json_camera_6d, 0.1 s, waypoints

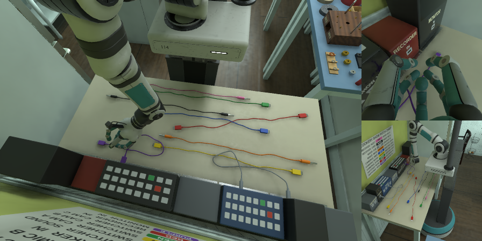R -277 92 695, -71 55 44, 25 -39 89, 25, tips 0 -28 146, 27 -9 147, 7 10 147, 12 -17 93, -12 -3 146. Base. Camera 735, -7 -41 -91
{"arm": {"position": [-0.277, 0.092, 0.695], "rotation": [-0.655, -0.742, -0.141, 0.250, -0.388, 0.887], "gripper": 0.025, "thumb": [0.000, -0.028, 0.146], "index": [0.027, -0.009, 0.147], "middle": [0.007, 0.010, 0.147], "ring": [0.012, -0.017, 0.093], "little": [-0.012, -0.003, 0.146]}, "base": [0.000, 0.000, 0.000]}

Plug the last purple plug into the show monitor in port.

{"arm": {"position": [-0.288, 0.087, 0.711], "rotation": [-0.446, -0.890, -0.094, 0.448, -0.313, 0.838], "gripper": 0.025, "thumb": [0.000, -0.028, 0.147], "index": [0.027, -0.009, 0.146], "middle": [0.007, 0.010, 0.146], "ring": [0.012, -0.017, 0.093], "little": [-0.012, -0.003, 0.146]}, "base": [0.000, 0.000, 0.000]}
